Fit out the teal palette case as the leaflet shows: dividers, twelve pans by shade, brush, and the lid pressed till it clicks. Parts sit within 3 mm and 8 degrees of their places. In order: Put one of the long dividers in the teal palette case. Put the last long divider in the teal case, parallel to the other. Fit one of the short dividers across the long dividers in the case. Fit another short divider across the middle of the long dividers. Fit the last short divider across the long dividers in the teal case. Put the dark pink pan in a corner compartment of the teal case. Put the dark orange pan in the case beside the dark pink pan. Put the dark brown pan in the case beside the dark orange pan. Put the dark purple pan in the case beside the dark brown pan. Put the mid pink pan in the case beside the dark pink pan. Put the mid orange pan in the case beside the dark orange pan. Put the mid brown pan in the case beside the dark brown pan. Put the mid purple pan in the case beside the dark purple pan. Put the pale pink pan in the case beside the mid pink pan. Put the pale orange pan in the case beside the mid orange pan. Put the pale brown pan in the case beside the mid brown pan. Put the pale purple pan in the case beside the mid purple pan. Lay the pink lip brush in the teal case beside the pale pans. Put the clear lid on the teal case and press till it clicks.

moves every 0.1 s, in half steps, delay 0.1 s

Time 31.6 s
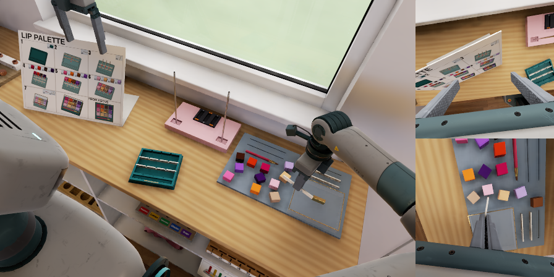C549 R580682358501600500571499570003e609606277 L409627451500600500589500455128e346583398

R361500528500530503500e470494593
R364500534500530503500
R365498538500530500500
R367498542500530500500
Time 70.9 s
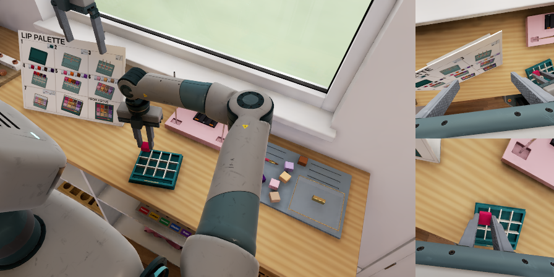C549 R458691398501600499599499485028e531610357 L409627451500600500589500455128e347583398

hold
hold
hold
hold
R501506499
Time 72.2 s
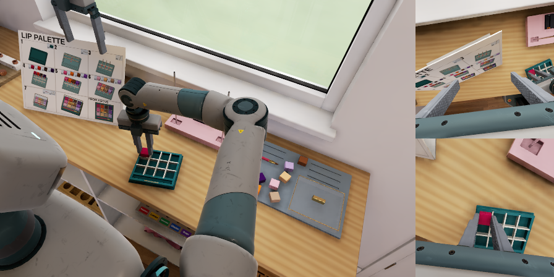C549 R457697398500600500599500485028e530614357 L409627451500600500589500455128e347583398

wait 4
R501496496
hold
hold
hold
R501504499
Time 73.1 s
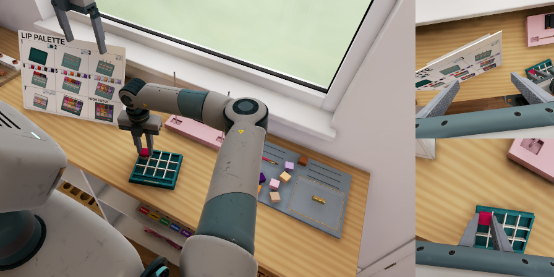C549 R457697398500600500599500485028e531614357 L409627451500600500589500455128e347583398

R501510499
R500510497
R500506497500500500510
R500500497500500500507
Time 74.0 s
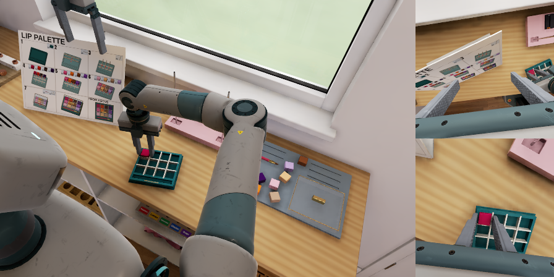C549 R457698398500600499599500485035e530615357 L409627451500600500589500455128e347583398

R517444494501494501500
R537426490500486500500
R569428485500476500500
R593442480500466500500
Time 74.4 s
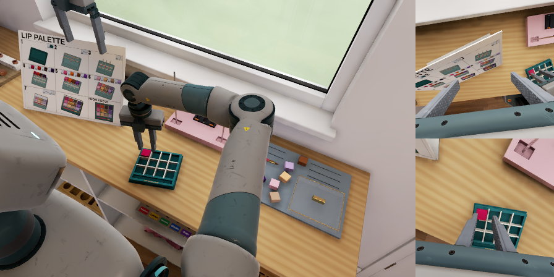C549 R461690397500600500599500489035e533611357 L409627451500600500589500455128e347583398

R613462477500458500500
R620478475500454500500
R621488474500454500500
R621494471499454499500
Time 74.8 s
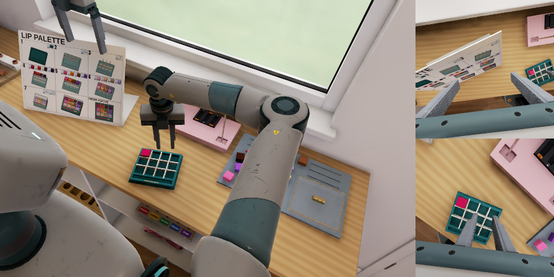C549 R479684394500600501599500513035e549606351 L409627451500600500589500455128e347583398

R619496467499456499500
R621498463499456499500
R621498460500456500500e591496432
R620500457500454500500
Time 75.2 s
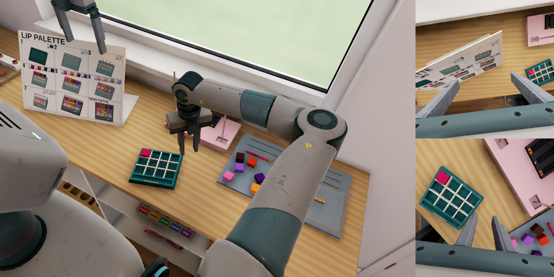C549 R501683388500600500591500541035e570605338 L409627451500600500589500455128e346583398

R620500451500454500500
R620500449499454499500
R620498449499454499500
R619498453499454499500
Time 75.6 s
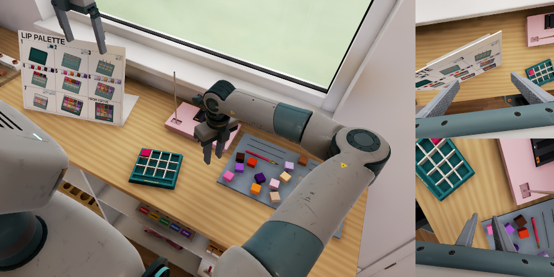C549 R519684382500600501579500561035e581605328 L409627451500600500589500455128e346583398

R621500465499456499500
R618500483499456499500e552498428
R611500520500460500500
R598502554500464500500
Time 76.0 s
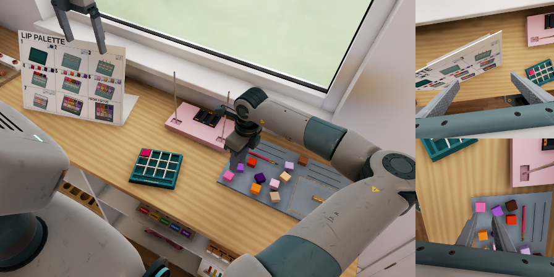C549 R541684378500600500559500581035e594605312 L409627451500600500589500455128e347584398

R578514574500472500500
R560530576499480499500
R536540556
R519540532501494499500
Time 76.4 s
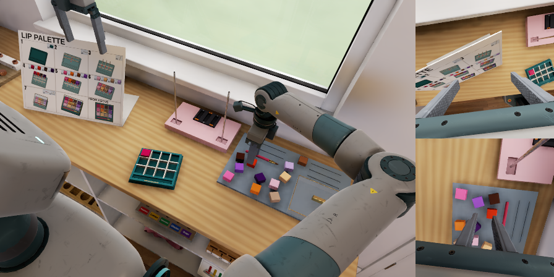C549 R551687389500600499548501588035e593607314 L409627451500600500589500455128e347584398

R506528511
hold
hold
hold
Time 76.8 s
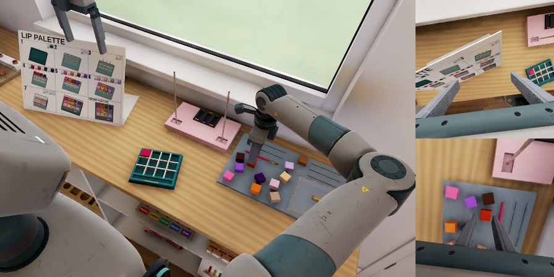C549 R553691392500600500546500589035e591611316 L409627451500600500589500455128e347584398

hold
hold
R501506499
R501516499500498500500
R503526500
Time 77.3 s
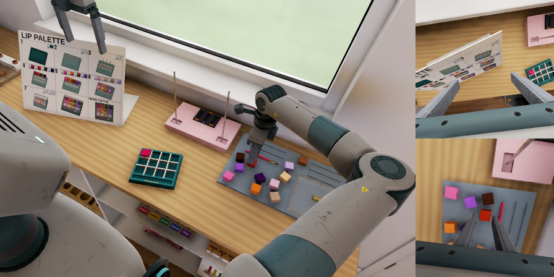C549 R553692392500600500546500589035e591611317 L409627451500600500589500455128e347584398

R503532500500498500500
R501530499
R500522497
hold
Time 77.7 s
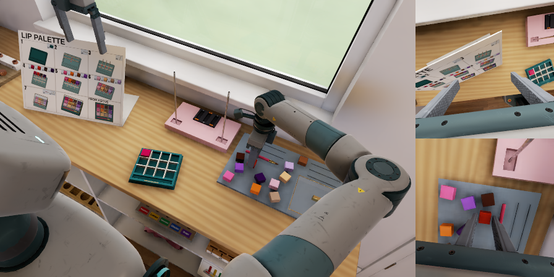C549 R553698392500600500545500589035e591614317 L409627451500600500589500455128e347584398

hold
R500500497
R500500497500500500465
hold
hold
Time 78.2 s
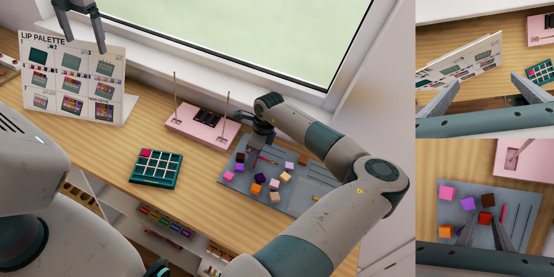C549 R553698392500600500545500589033e591614317 L409627451500600500589500455128e347584398

hold
hold
R501498499
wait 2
R500484497
R498464496
R495432487
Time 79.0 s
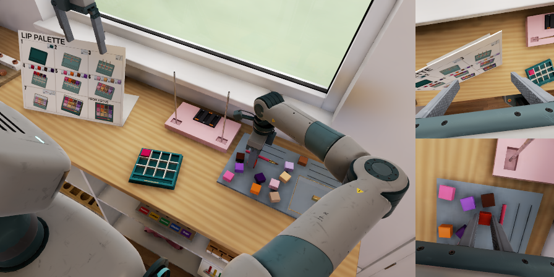C549 R553697392500600500545500589028e591613317 L409627451500600500589500455128e347584398

R491410472500498500500
R480412440
R462430412500496500500
R436458401499494501500e520474467
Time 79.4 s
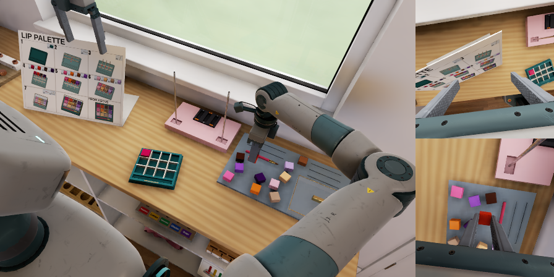C549 R551684387501600500544499590028e594606312 L409627451500600500589500455128e347584398

R413480412499490501500e504480490
R390492451499488501500e477488533
R374498494497488500500
R368498532497488500500
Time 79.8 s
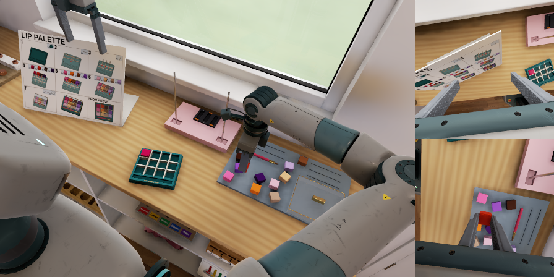C549 R537680374501600501540499592028e592603314 L409627451500600500589500455128e347584398

R368500552499486501500
R370500559501486501500
R372498560501486501500
R370498556501486501500
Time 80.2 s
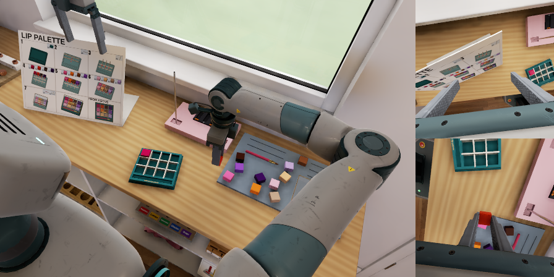C549 R517680382501600499533501594028e582604327 L409627451500600500589500455128e347584398

R367498550501486501500
R364498542501486501500e388498581
R362500535503486500500e386502574
R366506528503486500500e390504564
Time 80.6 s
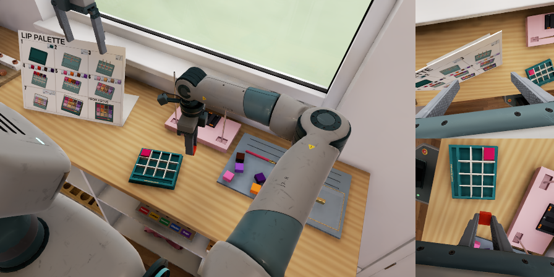C549 R492680391500600499525501597028e559604345 L409627451500600500589500455128e347584398

R372514522501486501500
R389534516501488501500
R410550511501490501500
R442556506
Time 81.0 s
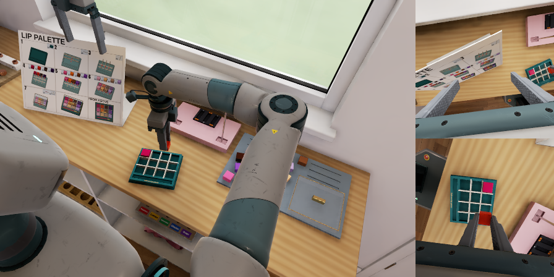C549 R472684395501600499517501599028e543607353 L409627451500600500589500455128e347584398

R469548504
R490532499
hold
hold
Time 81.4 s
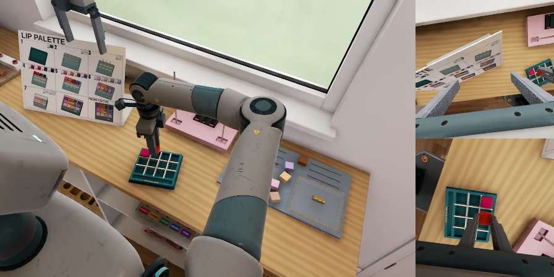C549 R466692396500600500515500599028e539611355 L409627451500600500589500455128e347584398

hold
hold
R500506497
R500514497
R500520497
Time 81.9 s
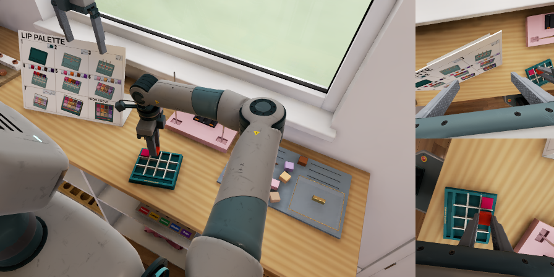C549 R466692396500600500515500599028e539612355 L409627451500600500589500455128e347584398

R501520499
R501516499
R501512499
R501508499
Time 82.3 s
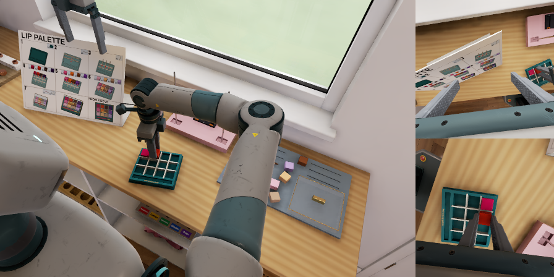C549 R466696396500600500515500599028e539614355 L409627451500600500589500455128e347584398

hold
hold
R500498497
hold
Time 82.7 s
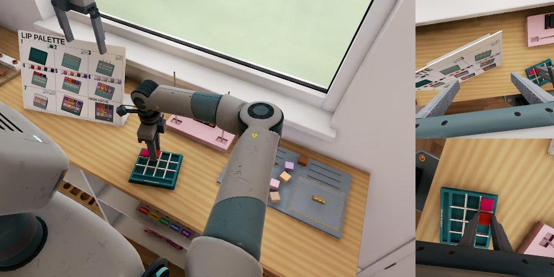C549 R466697396500600500515500599028e539615355 L409627451500600500589500455128e347584398

hold
R500504497
R500510497
R501512499
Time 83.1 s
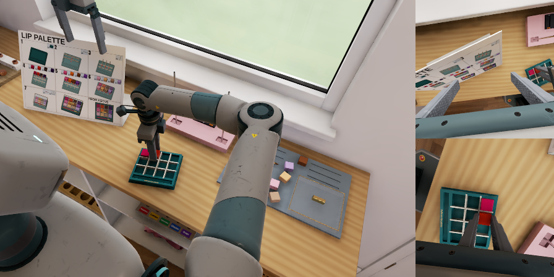C549 R466698396500600500515500599028e539615355 L409627451500600500589500455128e347584398

R501506499500500500510
R500500497500500500507
R500498497
hold
